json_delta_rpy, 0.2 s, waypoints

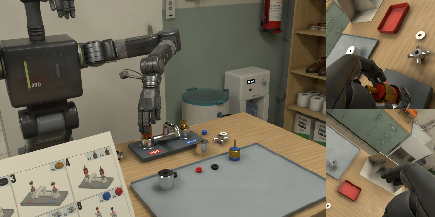R 435 39 1341, 0 0 -100, 100 0 0, 96, tips 15 -12 123, 21 106 124, 4 106 125, -13 107 122, -28 104 102. L 465 257 940, -1 1 -100, -83 56 1, 38, tips 15 -21 124, 24 -73 125, 6 -73 125, -10 -40 65, -22 -39 59. Camera 1453 -177 1402, -84 43 -34, 46 88 -4

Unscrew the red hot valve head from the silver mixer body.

{"right": {"position": {"x": 0.1, "y": 0.1, "z": -0.1}, "rotation": {"roll": 0.0, "pitch": -0.1, "yaw": 0.0}}, "left": {"position": {"x": 1.3, "y": 0.5, "z": 0.5}, "rotation": {"roll": -0.2, "pitch": -0.3, "yaw": -19.0}, "thumb": {"thumb_x": 0.1, "thumb_y": 0.2, "thumb_z": 0.0}, "index": {"index_x": 0.0, "index_y": -0.1, "index_z": 0.0}, "middle": {"middle_x": 0.0, "middle_y": -0.1, "middle_z": 0.0}, "ring": {"ring_x": 0.0, "ring_y": 0.4, "ring_z": 1.1}, "little": {"little_x": 0.9, "little_y": 0.7, "little_z": 0.9}}}
